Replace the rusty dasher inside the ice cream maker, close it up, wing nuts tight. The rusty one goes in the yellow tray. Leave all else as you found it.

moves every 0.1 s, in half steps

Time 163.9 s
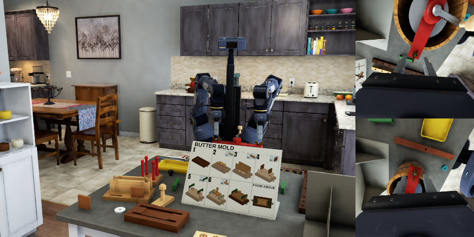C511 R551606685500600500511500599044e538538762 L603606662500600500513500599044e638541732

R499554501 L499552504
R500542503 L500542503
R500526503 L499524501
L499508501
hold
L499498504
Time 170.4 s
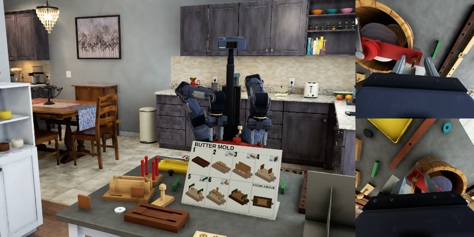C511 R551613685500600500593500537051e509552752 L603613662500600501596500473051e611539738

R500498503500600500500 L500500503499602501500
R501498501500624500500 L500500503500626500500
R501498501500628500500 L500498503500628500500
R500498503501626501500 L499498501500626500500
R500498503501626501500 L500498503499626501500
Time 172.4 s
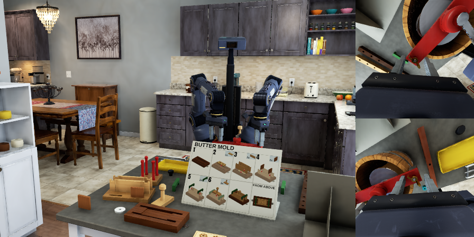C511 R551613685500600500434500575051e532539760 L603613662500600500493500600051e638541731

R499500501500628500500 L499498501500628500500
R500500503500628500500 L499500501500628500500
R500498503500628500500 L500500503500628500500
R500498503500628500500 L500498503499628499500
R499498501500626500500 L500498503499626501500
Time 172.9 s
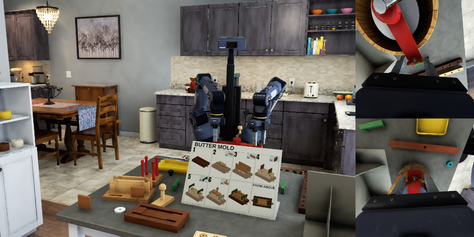C511 R551613685500600500539500592051e540538761 L603613662500600500587500549051e643544729

R499498501500628500500 L500498503500628500500
R500498503500618500500 L500498503500618500500
R500498503500572500500 L499498501500572500500
R497500503500526500500 L499498501500526500500
L499498501500504500500
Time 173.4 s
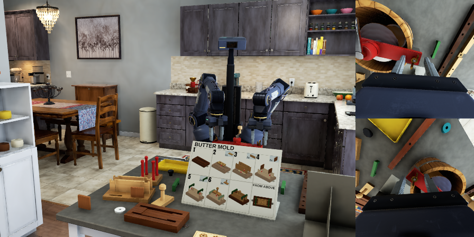C511 R551613685500600500592500539051e546539762 L603613661500600500597500474051e646546727

hold
R500498503
hold
R500498503500500500460 L500500503500500500460
R499498501500500500460 L500500503500500500460
R499498501500500500460 L499498504500500500460
hold
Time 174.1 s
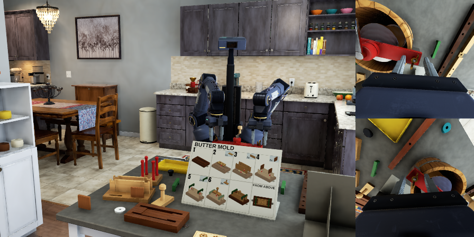C511 R551613685500600500592500539051e546539762 L603613661500600501597500474048e646546727

R499500504500500500460 L497498503500500500460
R499500504500500500468
hold
hold
hold
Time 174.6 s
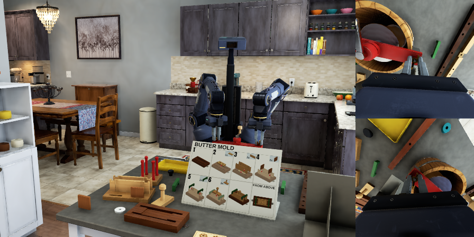C511 R551613685500600500592500539016e546539762 L603613662500600501597500474016e646546727

hold
hold
R499498501500470500500 L500498503499470499500
R499498501500426500500 L500498503499426499500
R499498501499394499500 L500498503500394500500
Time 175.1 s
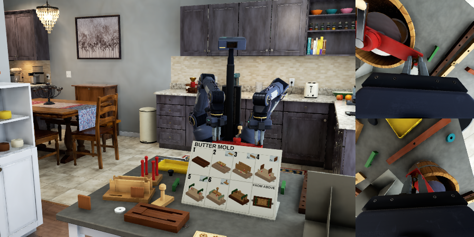C511 R551613685500600501575500567016e544539762 L603613662500600500600500507016e645545728

R499498501499384499500 L499498501500384500500
R497498503499382499500 L500498503500382500500
R497498503500378500500 L500498503499378499500
R499498504500380500500 L500498503500380500500
R499498504500380500500 L501498501500380500500
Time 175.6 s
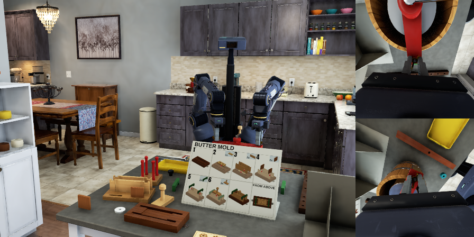C511 R551613685500600500479500598016e537539761 L603613662499600500544500590016e641542730

R499498504500380500500 L500498503501380499500
R499498504500382500500 L500498503501382499500
R499498504500382500500 L500498503501382499500
R499498504500380500500 L500498503501380499500
R499498504501380499500 L500498503501380499500
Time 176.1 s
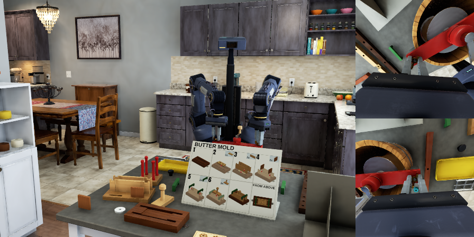C511 R551613685500600500405500531016e530540759 L603613662500600500445500583016e636540732

R499498504501382499500 L500498503500382500500
R499498504500380500500 L500498503500380500500
R497498506500382500500 L500498503500382500500
R497498506500380500500 L500498503501382499500
R496498504500380500500 L500498503501380499500
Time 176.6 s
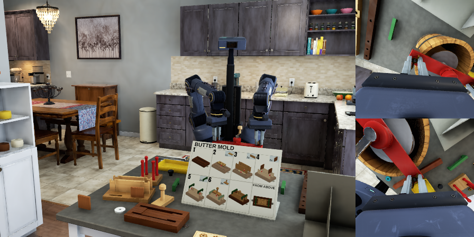C511 R551613685500600500426500433016e524542758 L603613661500600500400500494016e630539734

R496498504500380500500 L500498503500380500500
R496498504500382500500 L500498503500380500500
R496498504500380500500 L500498503500380500500
R496498504500382500500 L500498503500382500500
R496498504500380500500 L500498503501382499500
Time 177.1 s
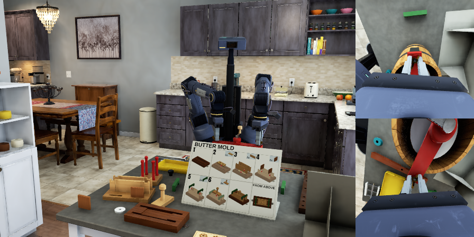C511 R552613685500600500511500401016e518545756 L603613662499600500447500415016e625538736

R496498504500382500500 L500498503501382499500
R496498504500384500500 L500498503500382497500
R496498504500382500500 L500498503499382499500
R497498503500380500500e477522487 L500498503500382500500
R497498503500380500500 L500498503500380500500
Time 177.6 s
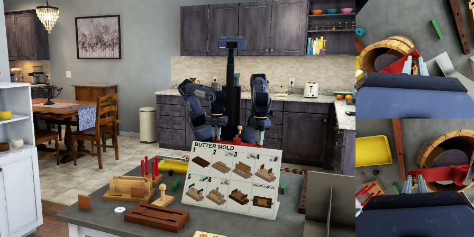C511 R551613685500600500595500469016e513549753 L603613662499600500555500416016e618538738

R497498503499382499500 L499498501501380499500
R497498503499380499500 L499498501501380499500
R497498503500408500500 L499498501500408500500
R497498503500456500500 L499498501499456499500
hold
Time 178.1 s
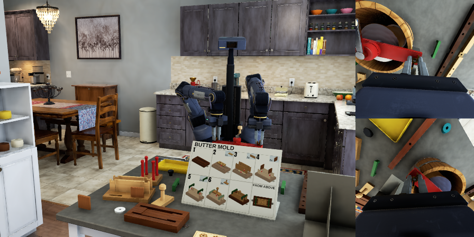C511 R551613685500600500591500540016e509552752 L603613662500600500597500475016e612538739

hold
R497498503500502500535 L500498503500502500535
hold
hold
hold
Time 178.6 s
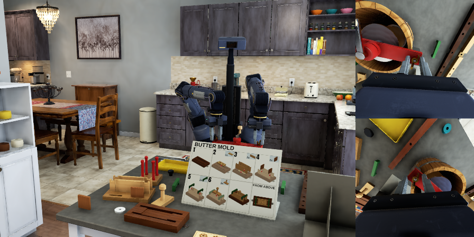C511 R551612685500600500592500540046e509552752 L603612662500600500597500474033e612538738

hold
hold
hold
R500498503500530500500 L500498503500530500500
R500498503500578500500 L500498503500578500500
